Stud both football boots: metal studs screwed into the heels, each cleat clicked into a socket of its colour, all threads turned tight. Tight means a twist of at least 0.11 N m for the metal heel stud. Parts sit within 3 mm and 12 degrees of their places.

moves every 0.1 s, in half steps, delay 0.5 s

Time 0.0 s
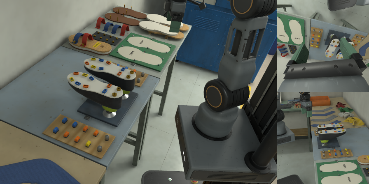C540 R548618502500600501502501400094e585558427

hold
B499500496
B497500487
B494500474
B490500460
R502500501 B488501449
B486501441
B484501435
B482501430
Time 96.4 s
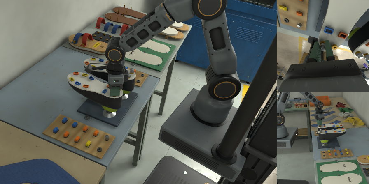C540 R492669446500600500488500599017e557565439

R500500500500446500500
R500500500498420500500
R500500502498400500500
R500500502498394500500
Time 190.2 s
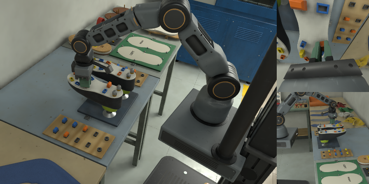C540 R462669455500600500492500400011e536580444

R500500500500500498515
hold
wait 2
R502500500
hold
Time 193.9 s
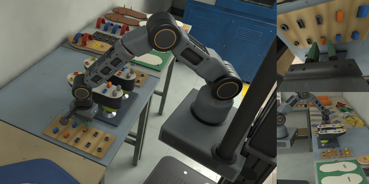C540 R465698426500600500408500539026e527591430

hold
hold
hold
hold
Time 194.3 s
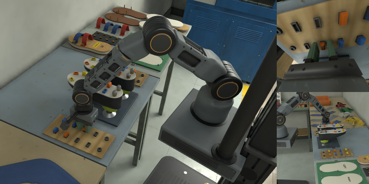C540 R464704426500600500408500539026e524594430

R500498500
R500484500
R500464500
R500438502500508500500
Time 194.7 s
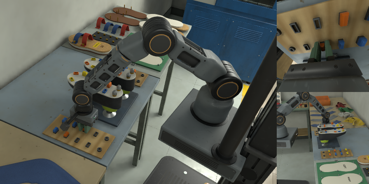C540 R464704426500600500408500539015e524595430

R498416507500518500500
R495402514500528500500
R491394523500538500500
R488394536500544498500
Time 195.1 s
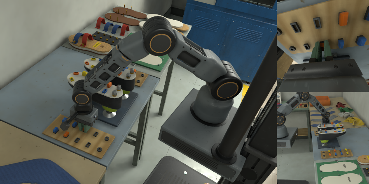C540 R464703426500600500408500539011e525594430

R483400547500548498500
R478410561500550500500
R474422572500550500500
R470436586502550500500
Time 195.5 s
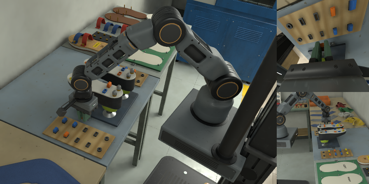C540 R464686428500600500414500550011e532585432

R466454595502548500500
R465476601500544500500
R466498603500540500500
R469524590502532500500
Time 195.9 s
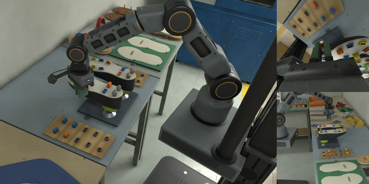C540 R461665436500600500434500575011e538578437

R474542572502522500500
R484542543500510502500
R494534518
R499520504
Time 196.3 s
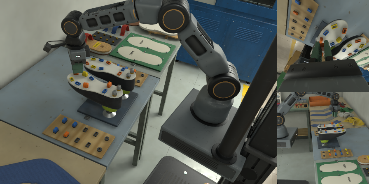C540 R455653456500600500466500594011e535582445

R500510500
hold
hold
R500500500
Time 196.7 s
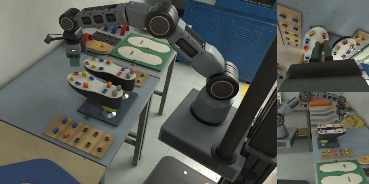C540 R449658475501600500487501599011e528592453

hold
hold
R500510500500502500500
R500522502
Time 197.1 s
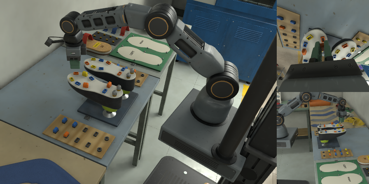C540 R448662476500600500487500599011e528592453

R500524502
R500520502
R500516500
R500516500
R500518500
R500520500502500500500
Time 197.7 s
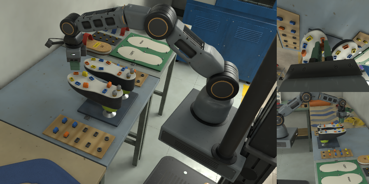C540 R448665476500600500488500599011e527593453

R500524500
R500530502500500498500
R500532502
R500530502
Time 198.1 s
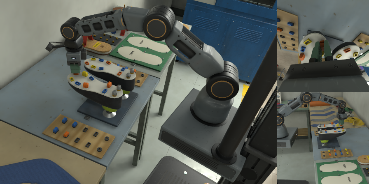C540 R448668476500600500488500599011e526594454

R500520502
R500508502
R500502502
R500496502
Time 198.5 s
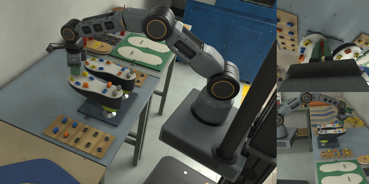C540 R448669476499600500488500599011e526595454

hold
hold
hold
R500500500
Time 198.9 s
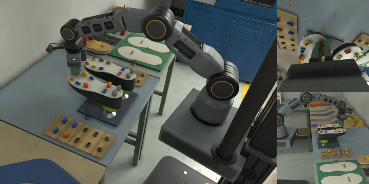C540 R448669476500600500488500599011e526595454

hold
hold
hold
R500500502500500500515
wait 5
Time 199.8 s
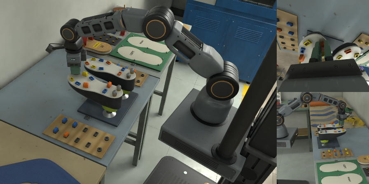C540 R448669476500600500488500599011e526595454

R500492500
R500476500
R502458491500496500500
R503440470500484500500
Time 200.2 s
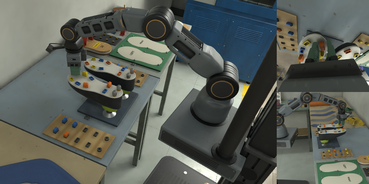C540 R449669476500600500488500599026e526595454

R505438445500470500500
R510458415500460500500
R514488396500452500500
R513518392500446500500
